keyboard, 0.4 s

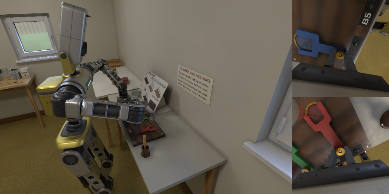R -91 695 851, 0 100 0, 3 0 -100, 26. L -207 695 1136, 0 100 0, -91 0 -41, 27. Base. Camera 746, -2 46 89, 100 5 0

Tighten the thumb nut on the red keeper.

R> e46 x12 L> e43 x12
